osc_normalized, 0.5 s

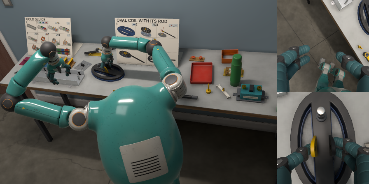R 645 82 52, 23 22 -95, 72 -69 1, 34, tips 0 -26 145, 12 26 146, -12 26 146. L 331 303 301, 30 7 -95, 39 -92 5, 50, tips 0 34 145, 12 -33 147, -12 -33 147. Base. Camera -909 -1 1234, 72 -4 -69, -21 -96 -16

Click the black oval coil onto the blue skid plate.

[-0.003, 0.001, -0.057, 0.000, 0.000, 0.000, 0.69, 0.000, 0.000, 0.000, 0.000, -0.005, -0.006, 0.000, -0.006, -0.006, 0.000, 0.000, 0.000, 0.000, 0.000, 0.000, 0.22, 0.000, 0.000, 0.000, 0.000, 0.000, 0.000, 0.000, 0.000, 0.000, 0.000, 0.000, 0.000]
